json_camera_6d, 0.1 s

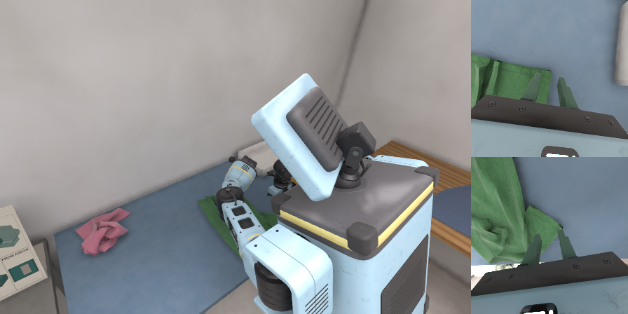R 192 230 1136, -7 87 49, 75 -28 60, 33. L 1 138 1277, -25 48 84, 86 -28 42, 34. Base. Camera 911, 2 -82 -57
{"right": {"position": [0.192, 0.230, 1.136], "rotation": [-0.653, -0.414, 0.634, 0.754, -0.278, 0.596], "gripper": 0.033}, "left": {"position": [0.001, 0.138, 1.277], "rotation": [-0.439, -0.829, 0.346, 0.862, -0.279, 0.423], "gripper": 0.034}, "base": [0.000, 0.000, 0.000]}

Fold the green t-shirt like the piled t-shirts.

{"right": {"position": [0.190, 0.234, 1.141], "rotation": [-0.763, -0.361, 0.536, 0.643, -0.349, 0.682], "gripper": 0.033}, "left": {"position": [0.002, 0.142, 1.279], "rotation": [-0.437, -0.833, 0.339, 0.857, -0.271, 0.437], "gripper": 0.034}, "base": [0.000, 0.000, 0.000]}
